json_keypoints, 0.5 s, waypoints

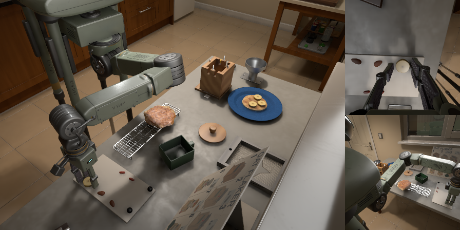R 584 -334 29, 0 -1 -100, -98 -21 0, 44. Base. Camera 1089 -464 711, -53 52 -67, 69 72 1
{"arm": {"points": [584.1, -333.0, 148.5, 615.1, -327.0, 28.5, 552.9, -340.2, 28.6]}, "base": [0.0, 0.0, 0.000]}

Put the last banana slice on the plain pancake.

{"arm": {"points": [583.4, -333.2, 148.9, 608.7, -328.3, 29.0, 559.2, -338.8, 28.8]}, "base": [-0.3, 0.0, 0.000]}
